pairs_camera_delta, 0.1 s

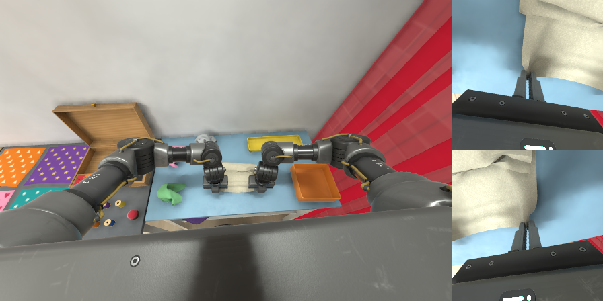R 156 195 762, -1 54 84, 100 0 1, 7. L -47 195 760, 0 55 84, 100 -1 0, 7. Base. Head -5 57. Camera 789, 0 -54 -84

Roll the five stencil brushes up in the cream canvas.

R: position x=-1 y=-25 z=-6 rotation rx=-0.1 ry=+0.0 rz=+0.0 grip=-1 | L: position x=-1 y=-25 z=-6 rotation rx=+0.4 ry=+0.0 rz=+0.0 grip=-1 | base forward=+0 left=+0 turn_left=+0.0 | head pan=+0.1 tilt=+0.0
